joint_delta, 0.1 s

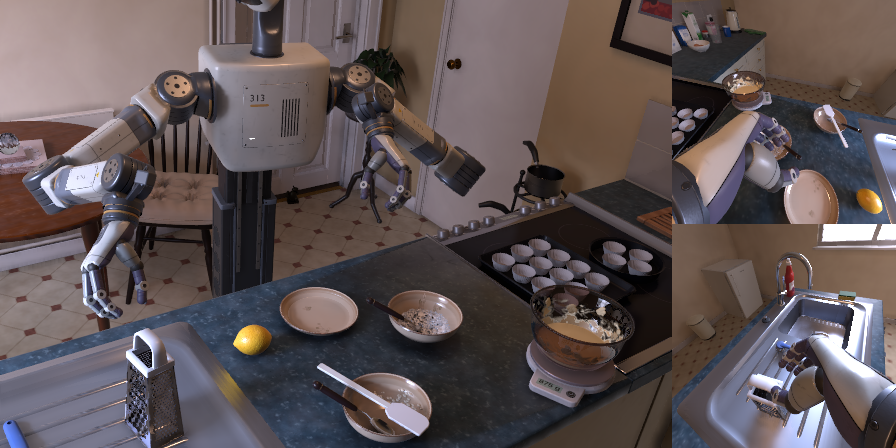R joints 49 57 -30 99 35 -82 104, 658 -420 238, 56 31 -76, 39 -92 -9, 32, tips 16 26 123, 21 71 125, 4 74 124, -12 73 122, -27 75 109. L joints 58 36 -43 140 38 -114 120, 478 112 278, 36 -53 -77, -76 -64 9, 42, tips 15 -19 124, 21 -75 125, 4 -76 125, -13 -76 122, -28 -78 110. Torso joints 782. Base. Camera 1665 -528 950, -79 37 -48, 38 92 8

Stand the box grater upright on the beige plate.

R504463482463468522498489t500504499i500496500m500496500r500499500l500499500 L500500501501501499501501t500500500i500500500m500500500r500500500l500500500 B500500500
